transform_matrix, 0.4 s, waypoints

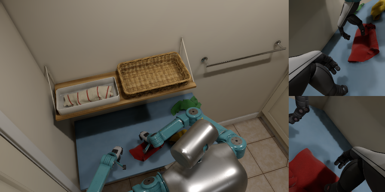R 448 119 58, 0 0 -100, 99 14 0, 57, tips 15 11 124, 22 83 125, 4 83 125. L 415 312 86, 0 -1 -100, -84 54 0, 44, tips 15 -18 124, 21 -76 125, 4 -76 125. Base. Camera -146 358 1386, 56 -24 -79, -43 -90 -3
right matrix: -0.137 0.991 -0.005 0.448 0.991 0.137 -0.002 0.119 -0.002 -0.005 -1.000 0.058; gripper: 0.057; thumb: 0.015 0.011 0.124; index: 0.022 0.083 0.125; middle: 0.004 0.083 0.125
left matrix: -0.544 -0.839 -0.003 0.415 -0.839 0.544 -0.009 0.312 0.009 -0.003 -1.000 0.086; gripper: 0.044; thumb: 0.015 -0.018 0.124; index: 0.021 -0.076 0.125; middle: 0.004 -0.076 0.125
base: 0.000 0.000 0.000

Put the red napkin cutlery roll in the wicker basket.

right matrix: -0.132 0.991 -0.003 0.448 0.991 0.132 -0.002 0.120 -0.001 -0.003 -1.000 0.052; index: 0.021 0.082 0.125; middle: 0.004 0.082 0.125
left matrix: -0.514 -0.858 0.002 0.418 -0.858 0.514 -0.005 0.316 0.003 -0.004 -1.000 0.087
